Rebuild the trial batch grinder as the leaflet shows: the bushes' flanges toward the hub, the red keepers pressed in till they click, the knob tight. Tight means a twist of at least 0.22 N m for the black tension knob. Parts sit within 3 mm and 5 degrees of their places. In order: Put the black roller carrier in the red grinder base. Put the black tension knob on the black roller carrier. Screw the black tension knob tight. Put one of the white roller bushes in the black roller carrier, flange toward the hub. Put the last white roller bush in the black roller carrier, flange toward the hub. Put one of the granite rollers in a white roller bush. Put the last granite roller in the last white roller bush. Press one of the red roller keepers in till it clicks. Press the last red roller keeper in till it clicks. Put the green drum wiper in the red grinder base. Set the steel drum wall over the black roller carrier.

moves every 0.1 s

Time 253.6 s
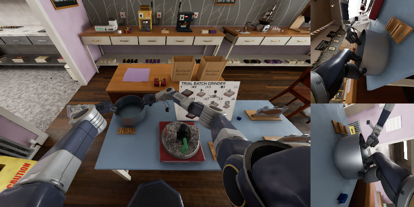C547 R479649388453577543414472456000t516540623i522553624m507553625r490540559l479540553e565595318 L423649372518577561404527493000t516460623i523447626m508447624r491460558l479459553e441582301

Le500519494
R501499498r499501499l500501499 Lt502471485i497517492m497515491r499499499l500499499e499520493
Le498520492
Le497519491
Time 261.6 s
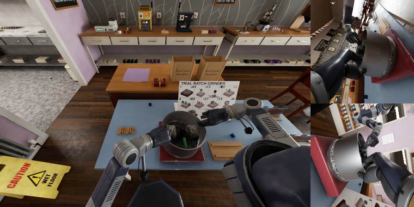C547 R566626332450579536418472450000t516540623i523552624m508553625r490543556l478541551e617594255 L512626311514580559406529483000t516460623i525446626m507447625r490457556l478458551e445635226

R499510498i497483492 L498510498
R500509499 L498510499
R500507499i499485493 L499508499
R500504499i502487494m497484491 L499504499
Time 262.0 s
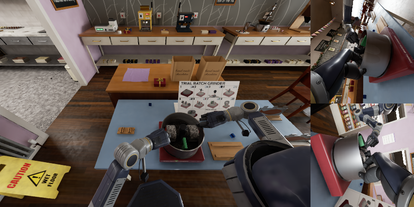C547 R565631332450579537418472450000t514540623i519552624m508553625r490543556l478541551e616596255 L511631311513579560406528483000t516460623i525446626m507447625r490457556l478458551e446634221

L499501498
Ri499485493m497483490
Ri496483491m498482488
hold
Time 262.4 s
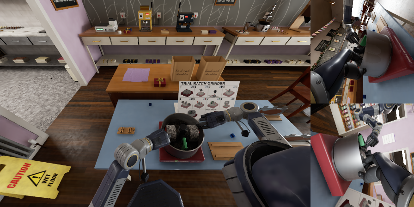C547 R566631332450579537418472450000t515540623i525553625m507553625r490543556l478541551e616597255 L512631311514579560406529483000t516460623i525446626m507447625r490457556l478458551e446634221

Rt501522490i495486494m498486492 L499500499t502478490i497511495m498512493
R501499499t500508498i499495499m499495498 L498500499t501492497i499504499m499504498
Rt500499500i502501500m499501500 Lt500501500i500499500m500499500
R502499499t500498500i501502500m499502500 L497501498t499502500i499498500m499498500
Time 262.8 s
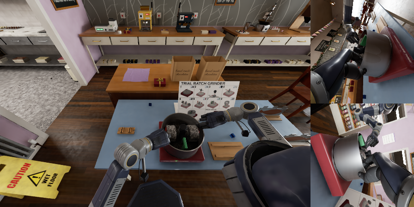C547 R566631332450579537418472450000t515539624i524555626m507555626r490543556l478541551e616597255 L511631312514579560406529484001t516461623i525444626m508445625r490457556l478458551e446634221

Rt500497499i501502499m499503499 Lt499503500i499498500m500497500
Rt500496500i501502499m499503499 Lt499504500i500497499m500497499
Rt500493500i500506499m499508499r500498504l501499504 L498499499t500506500i500492499m500493499r500502504l501502502
R500495498t500494501i500507500m500508499l500499503 L499496499t500505501m499493500l500501503
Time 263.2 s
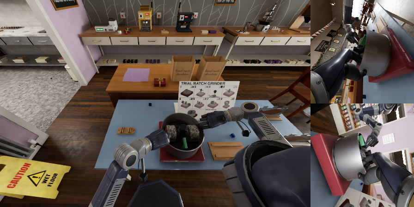C547 R566631332450579537418472450010t515535623i526559625m506560625r490542557l478541552e616596255 L511631311514579560406529484010t515465623i525440625m508440624r490458557l478459552e446634220

R500490499t500495501i498506500m500505500r500498507l501498505e504493501 L499491499t500505501i499495500r500502507l500502505
R501482498t500497501i498506501l500499503e505490500 L497483498t500504501m499498501r500500504
R504475497t500494500i498506500m500503500r500500504l500500503e505489499 L493476496t500506500i499497500m499496500r500500504
R513476494i500503500m500503500r500500502l500500503e505490496 L485476494l500500502
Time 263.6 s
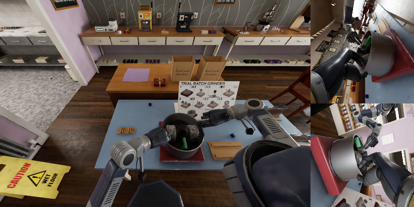C547 R568625332450579537418472449023t515529624i523567625m506566625r490540563l478540557e618593255 L510625311514579560406529484022t515471624i524434625m507434625r490459563l478461556e446635224

R521481491t500496500i500502500m500503500r500500502l501500502e505489494 L478481492t500504500i500497500m500497500r500500502
R523484491t500495500i500503500m500504500r500500502e505489493 L476484491t500505500i500496500m500496500r500500502l501500502
R521485491t500495500i500504500m500505500l501500501 L477486491i500496500m500496500
R520486492t500494500i500506500m500506500 L478487492t500506500i500494500m500494500r500501501
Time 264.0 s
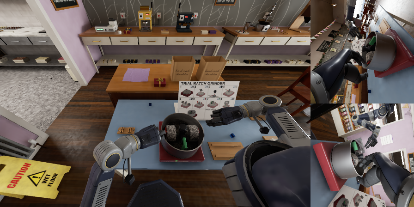C547 R577617329450578537418472450034t515523624i524571625m506571625r490540566l479539559e620588252 L500617308514579560406529484033t515477624i524429625m506429625r490459566l479461559e447634223

R521487492 L478487492t500504500i500496500m500496500l500500501
R520488492t500494500i500505500m500505500 L478488492t500506500i500494500m500494500
R518488493t500496500e504489497 L480489493t500504500i500497500m500497500
R513491494t500496500i500504500m500504500 L485491495t500504500i500496500m500496500
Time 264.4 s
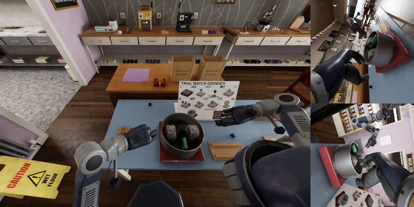C547 R586612326450578537419472449046t515516624i524577625m506577625r490540566l479539559e621584250 L491612305514579560406529485045t515483624i524423625m506423625r490460566l479461560e447635224

R509494496m500502500 L490494496
L495497497
R500498498
hold
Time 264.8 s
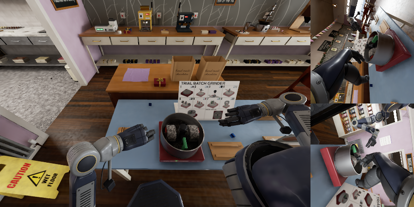C547 R589610325450579536419471449050t515514624i524579625m506579625r490541566l479539559e621583250 L488610304514579560406529484049t515485624i524421625m506421625r490460566l479461560e448635224

R499499499
L499500499
hold
R499500499
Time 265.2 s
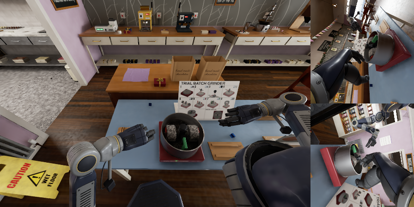C547 R589610325450579536418472450050t515514624i524579625m506579625r490541566l479539559e621583250 L488610304514579560406529484049t515485624i524421625m506421625r490460566l479461560e448635225

hold
hold
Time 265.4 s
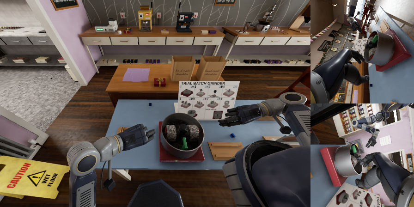C547 R589610325450579536418472450050t515514624i524579625m506579625r490540566l479539559e621583250 L488610304514579560406529484049t515485624i524421625m506421625r490460566l479461560e448635225

hold
hold
hold
hold
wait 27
done
